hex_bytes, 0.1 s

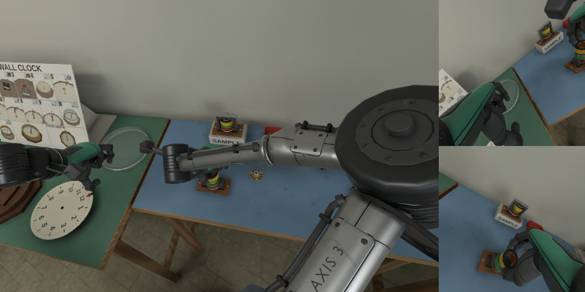R -81 539 325, -1 100 -1, 47 2 88, 37, tips 15 18 125, 24 69 125, 6 70 125, -10 42 56, -22 42 51. L -354 486 306, 0 100 -1, -21 -1 -98, 31, tips 16 -15 108, 16 -79 108, 6 -44 75, -10 -40 66, -21 -39 60. Base. Camera 617, -8 79 61, 99 10 0

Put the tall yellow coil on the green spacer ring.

800800825800800800C61800800800800800800800800800800800800800800800800800800800800800ACC800800800800800800800800800800800800800800800800800800
